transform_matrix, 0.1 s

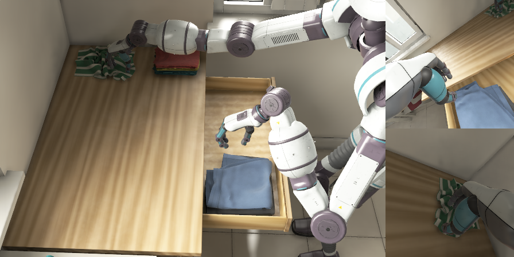R 1001 -481 171, 1 0 -100, 89 -46 0, 61, tips 21 17 153, 30 98 155, 6 98 155. L 510 106 319, 0 0 -100, -100 0 0, 45, tips 22 -25 153, 30 -91 154, 6 -91 155. Base. Camera 681 1231 1618, -1 -67 -74, -100 1 1
right matrix: 0.458 0.889 0.005 1.001 0.889 -0.458 0.005 -0.481 0.007 0.002 -1.000 0.171; gripper: 0.061; thumb: 0.021 0.017 0.153; index: 0.030 0.098 0.155; middle: 0.006 0.098 0.155
left matrix: -0.004 -1.000 0.002 0.510 -1.000 0.004 -0.004 0.106 0.004 -0.002 -1.000 0.319; gripper: 0.045; thumb: 0.022 -0.025 0.153; index: 0.030 -0.091 0.154; middle: 0.006 -0.091 0.155
base: 0.000 0.000 0.000

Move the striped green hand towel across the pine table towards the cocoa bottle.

right matrix: 0.425 0.905 -0.002 1.002 0.905 -0.425 -0.001 -0.481 -0.002 -0.002 -1.000 0.165
left matrix: -0.004 -1.000 0.001 0.510 -1.000 0.004 -0.004 0.106 0.004 -0.001 -1.000 0.319
